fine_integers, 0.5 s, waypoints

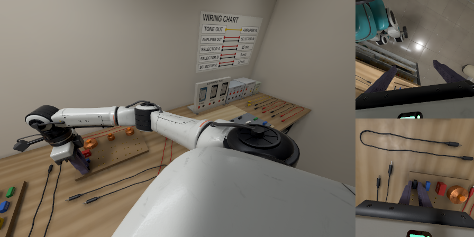R 592 -172 896, 0 0 -100, 82 -57 0, 21. L 270 330 1143, 0 0 -100, 0 100 0, 128. Base. Head -64 35. Camera 108 -79 1356, 36 -74 -57, -90 -44 0
59167,-17160,89592,27825,14566,-40,2066,26993,33048,114253,4,-31415,-1,12800,0,0,0,-11206,6072

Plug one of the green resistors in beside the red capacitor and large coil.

56005,-20831,94376,27825,14567,-26,2566,26998,33048,114252,4,-31417,-1,12800,1,-2,-4,-11195,6074
